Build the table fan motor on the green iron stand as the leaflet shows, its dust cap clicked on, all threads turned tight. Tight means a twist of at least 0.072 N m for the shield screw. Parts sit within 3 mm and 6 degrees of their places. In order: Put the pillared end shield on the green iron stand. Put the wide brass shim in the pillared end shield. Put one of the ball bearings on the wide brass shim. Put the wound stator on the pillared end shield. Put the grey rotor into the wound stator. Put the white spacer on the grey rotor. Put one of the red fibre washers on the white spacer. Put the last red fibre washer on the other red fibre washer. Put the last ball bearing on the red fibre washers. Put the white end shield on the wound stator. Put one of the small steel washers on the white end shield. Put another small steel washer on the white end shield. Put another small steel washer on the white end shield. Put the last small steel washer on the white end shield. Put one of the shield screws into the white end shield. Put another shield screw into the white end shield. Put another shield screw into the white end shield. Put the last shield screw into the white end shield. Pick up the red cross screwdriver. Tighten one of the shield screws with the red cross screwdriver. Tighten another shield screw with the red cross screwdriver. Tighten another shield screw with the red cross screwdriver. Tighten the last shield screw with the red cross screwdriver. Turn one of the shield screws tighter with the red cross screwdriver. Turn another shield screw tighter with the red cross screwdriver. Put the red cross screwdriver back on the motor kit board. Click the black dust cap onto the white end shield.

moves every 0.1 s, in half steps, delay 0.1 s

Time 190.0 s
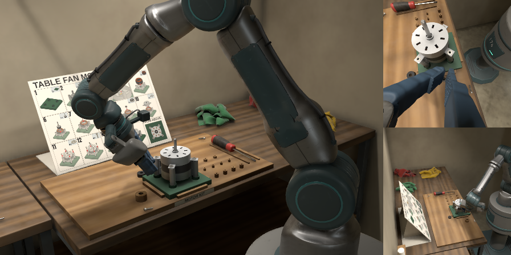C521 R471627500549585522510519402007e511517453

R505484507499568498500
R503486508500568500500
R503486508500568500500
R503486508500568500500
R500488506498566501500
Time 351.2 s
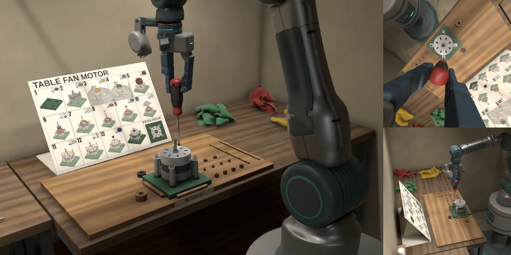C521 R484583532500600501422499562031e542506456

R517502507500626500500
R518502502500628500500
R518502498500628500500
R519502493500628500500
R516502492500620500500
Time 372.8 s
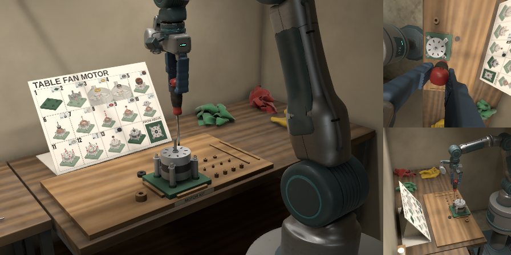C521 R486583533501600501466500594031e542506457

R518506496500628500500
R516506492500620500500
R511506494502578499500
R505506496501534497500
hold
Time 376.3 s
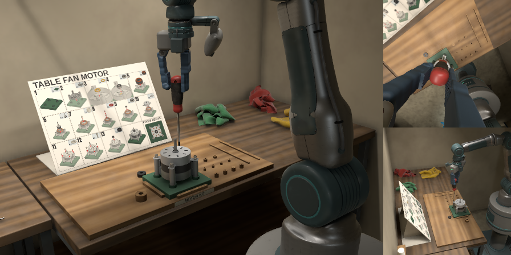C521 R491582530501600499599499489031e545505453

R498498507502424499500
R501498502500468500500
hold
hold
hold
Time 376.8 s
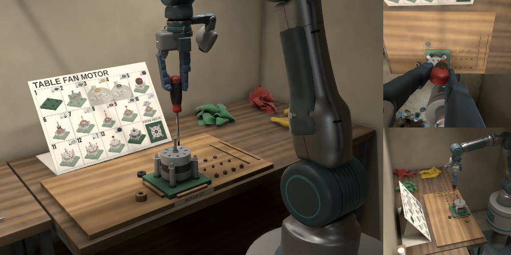C521 R490582531501600499594499534031e544505454

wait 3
R501500497
R501504497
R501510497
R503512497500506500500
R504508492501548502500
R503504486501594502500
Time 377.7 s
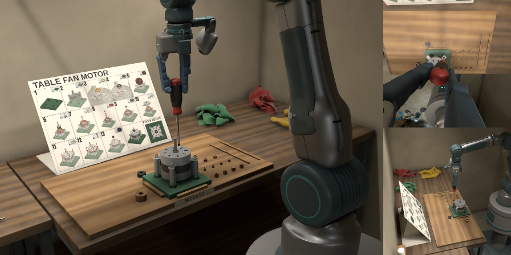C521 R490584531501600499595499533031e544505454

R502504482500620500500
R498504482498626501500
R494504483498628501500
R490504484498628501500
R486504486499626503500
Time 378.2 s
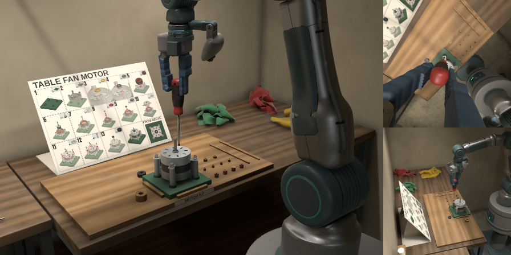C521 R490584528500600500581500442031e545505452

R486504490497626503500
R483504495497628503500
R482502498497628503500
R484502502499628504500
R485502505499626504500
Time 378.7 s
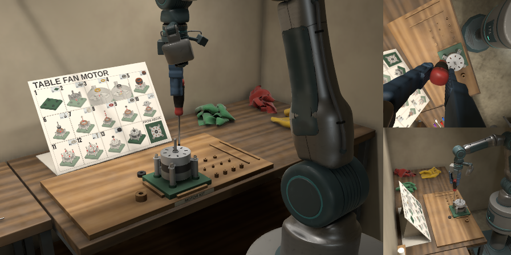C521 R486584526499600500474500403031e544505452

R489502510499626504500
R490502514499628504500
R495502515501628504500
R497502516501628504500
R502502516501626502500
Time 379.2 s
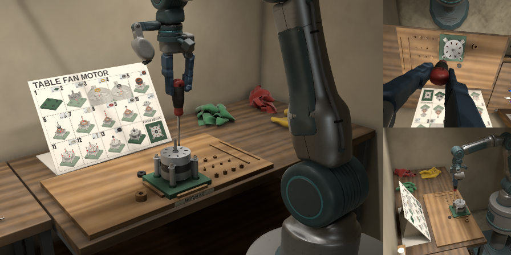C521 R483584529499600501405499469031e542506454

R505502515501626502500
R509502514501628502500
R513502512503628501500
R516502509503628501500
R517502507503628501500
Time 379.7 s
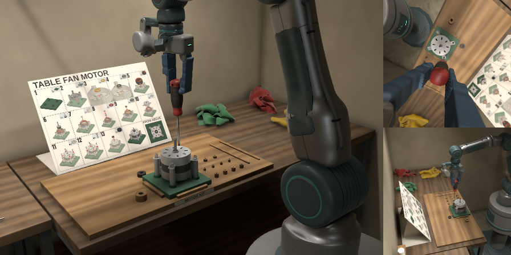C521 R485584533500600501437499578031e541506456

R520502501502628499500
R519502500500626500500
R519502495500626500500
R516502492500620500500
R510502492501580497500
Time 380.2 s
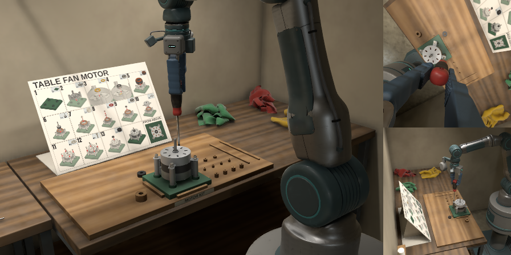C521 R489584533500600500531500595031e543506456

R505502496
R504502499499506498500
hold
hold
R503494497
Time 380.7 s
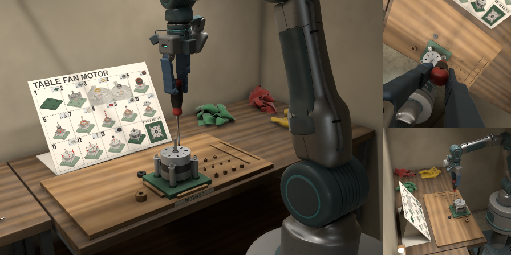C521 R490584533500600500562500579031e544506455

R502488499501492497500
R496486501501452497500
R490490501501406497500
R487494500500380500500
R486496497500374500500
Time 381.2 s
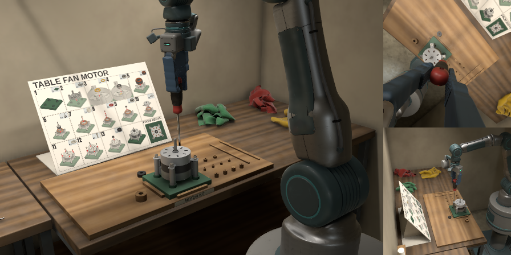C521 R489582533502600501534499594031e543506455

R487496494500374500500
R487498492502374499500
R490498489500376500500
R491498486500376500500
R495496485500374500500
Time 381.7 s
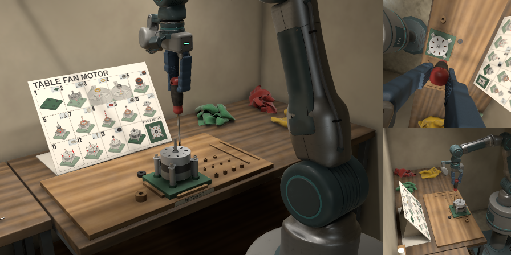C521 R485582532500600502432499573031e542506455

R496496484500374500500
R501496485500374500500
R503498484500374500500
R507498485500374500500
R510498486501374497500
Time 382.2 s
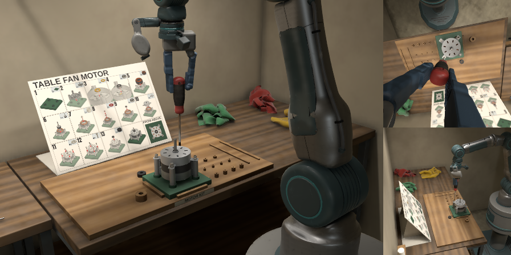C521 R484582528498600501407498462031e544505452

R513498489501374497500
R514498493501374497500
R518496496499374498500
R516496498501374497500
R515496501502374499500
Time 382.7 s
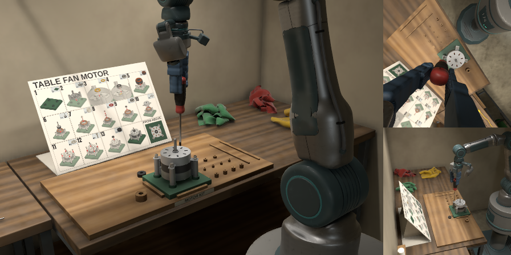C521 R487582526498600500481499402031e545504451

R514498503502374499500
R513498508502374499500
R510498511501374497500
R508496512501374497500
R504496511501374497500
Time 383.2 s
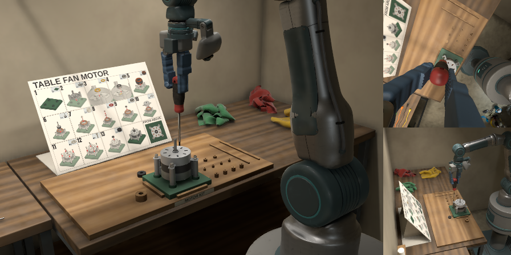C521 R490582528500600499585499448031e545505452

R502498512502374499500
R498498511502382499500
R499498509500424500500
R501496502500468500500
hold
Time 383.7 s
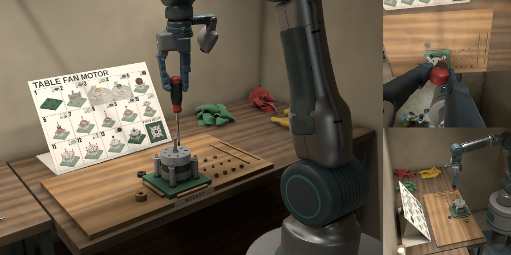C521 R490582531501600499595499531031e544505454

hold
R501498497
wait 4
R499500498500498500500
R499504498
R500508500
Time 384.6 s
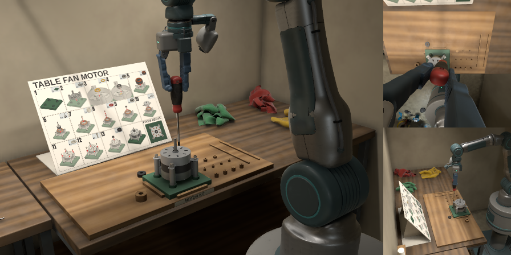C521 R490582531501600500594499534031e544505454

R501510497501508502500
R504508492501550502500
R503506486501594502500
R500506483501620502500
R498506482498626501500
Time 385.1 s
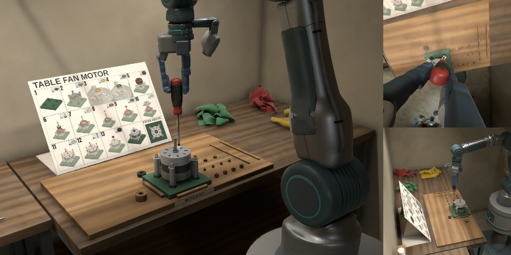C521 R491584530500600499600500493031e545505453

R493506481498628501500
R489506483499628503500
R486506486499628503500
R484504491497628503500
R482504496498626505500
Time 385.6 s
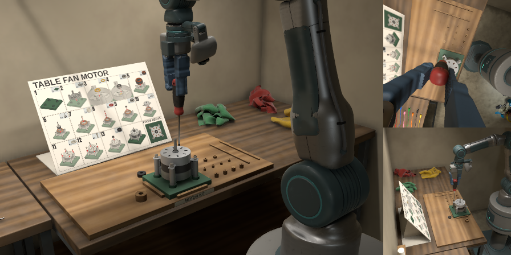C521 R489584526500600500549501413031e545504451

R482504498498626505500
R484504502499628504500
R485504505499628504500
R487504511499628504500
R490504514499626504500
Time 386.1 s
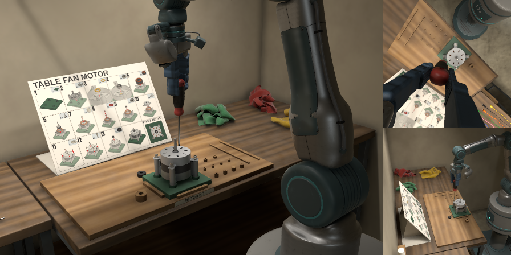C521 R485584527499600501435500424031e543505453

R495504515499626504500
R497504516501628504500
R501504515501628504500
R505502515501628502500
R509502514501626502500
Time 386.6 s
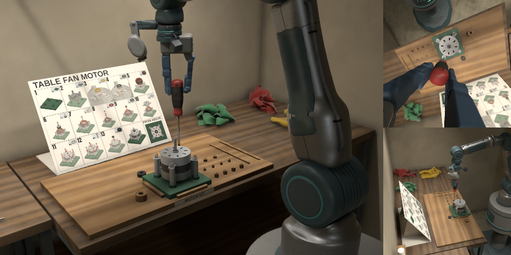C521 R483584531500600502403499523031e541506456

R513502512501626502500
R515502507503626501500
R517502505503628501500
R518502502503628501500
R519502500501628502500
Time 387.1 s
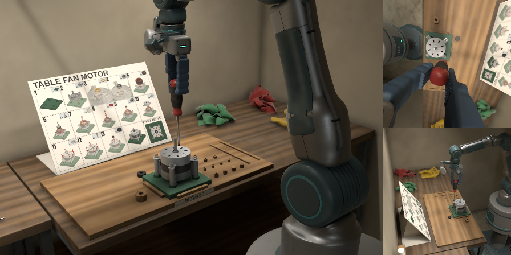C521 R486584533501600501466499594031e542506456

R518502496501626502500
R516502492500618500500
R511502494502578499500
R505502496502534499500
hold
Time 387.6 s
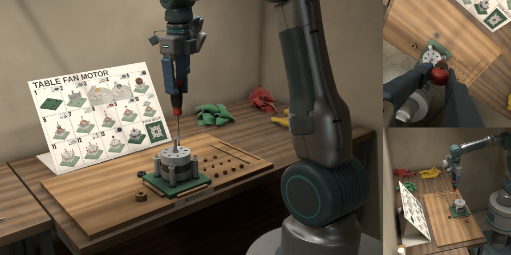C521 R490584533500600500559500581031e543506455

hold
R502494499
R502488499501492497500
R496480501501454497500
R490480501502410499500
